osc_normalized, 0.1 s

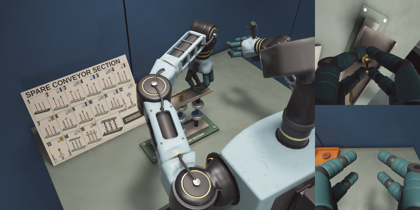R 584 -278 291, 90 7 -44, 8 -100 -1, 30, tips 19 -23 131, 19 23 131, -19 24 131, -19 -23 131. L 499 -63 235, 0 1 -100, -87 -50 0, 0, tips 18 5 130, 19 -8 131, -19 -7 131, -19 7 131. Base. Camera -211 439 941, 67 -31 -68, -45 -89 -4

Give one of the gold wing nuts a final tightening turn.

[0.000, 0.000, 0.000, 0.000, 0.000, 0.000, 0.47, 0.000, 0.000, 0.000, 0.000, 0.000, 0.000, 0.000, 0.000, 0.000, 0.000, 0.000, 0.000, 0.000, 0.000, 0.000, 0.002, -0.008, -0.161, 1.00, 0.000, 0.000, 0.000, 0.000, 0.000, 0.000, 0.000, 0.000, 0.000, 0.000, 0.000, 0.000, 0.000, 0.000, 0.000]
